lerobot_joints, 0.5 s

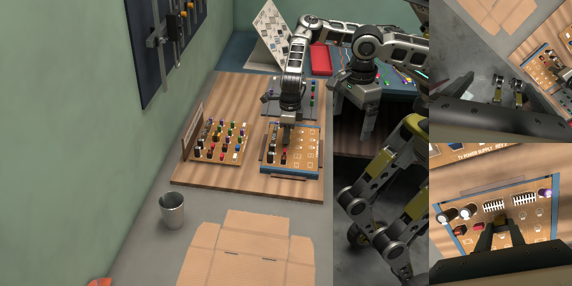R joints 101 26 -109 86 -78 77 -92, 493 -112 74, 0 0 -100, -52 -85 0, 32. L joints 134 27 -119 70 -52 99 -144, 490 191 326, 0 0 -100, 0 -100 0, 110. Torso joints 342. Base. Camera 1054 882 905, -23 -76 -60, -95 32 -3
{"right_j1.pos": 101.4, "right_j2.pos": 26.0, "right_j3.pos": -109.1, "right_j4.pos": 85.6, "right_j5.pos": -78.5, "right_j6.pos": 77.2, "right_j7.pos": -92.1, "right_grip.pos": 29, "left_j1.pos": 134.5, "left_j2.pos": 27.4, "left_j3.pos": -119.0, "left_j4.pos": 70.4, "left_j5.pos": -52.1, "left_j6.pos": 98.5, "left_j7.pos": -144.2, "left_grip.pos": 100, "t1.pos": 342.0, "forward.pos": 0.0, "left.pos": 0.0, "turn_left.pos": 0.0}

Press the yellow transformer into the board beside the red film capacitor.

{"right_j1.pos": 100.3, "right_j2.pos": 26.2, "right_j3.pos": -109.5, "right_j4.pos": 85.8, "right_j5.pos": -79.4, "right_j6.pos": 76.2, "right_j7.pos": -91.9, "right_grip.pos": 0, "left_j1.pos": 134.5, "left_j2.pos": 27.4, "left_j3.pos": -119.0, "left_j4.pos": 70.4, "left_j5.pos": -52.1, "left_j6.pos": 98.5, "left_j7.pos": -144.2, "left_grip.pos": 100, "t1.pos": 342.0, "forward.pos": 0.0, "left.pos": 0.0, "turn_left.pos": 0.0}
